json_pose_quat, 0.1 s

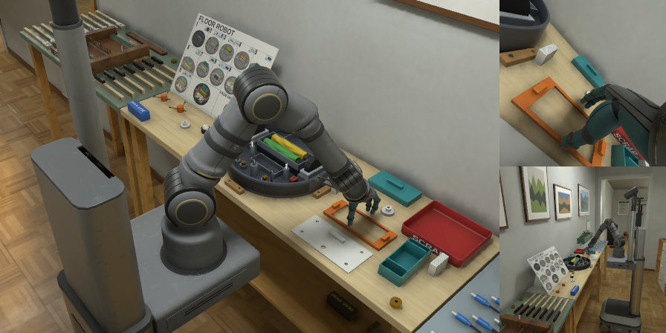R 485 -133 35, 0 0 -100, 100 0 0, 65, tips 12 1 105, 18 79 106, 3 79 106. Base. Camera -392 -712 922, 53 61 -59, 76 -65 1
{"arm": {"position": [0.485, -0.133, 0.035], "rotation": [0.001, -0.707, -0.707, -0.002], "gripper": 0.065, "thumb": [0.012, 0.001, 0.105], "index": [0.018, 0.079, 0.106], "middle": [0.003, 0.079, 0.106]}, "base": [0.000, 0.000, 0.000]}

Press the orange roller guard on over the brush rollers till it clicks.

{"arm": {"position": [0.484, -0.133, 0.014], "gripper": 0.080, "thumb": [0.012, -0.008, 0.104], "index": [0.018, 0.087, 0.105], "middle": [0.004, 0.087, 0.105]}}
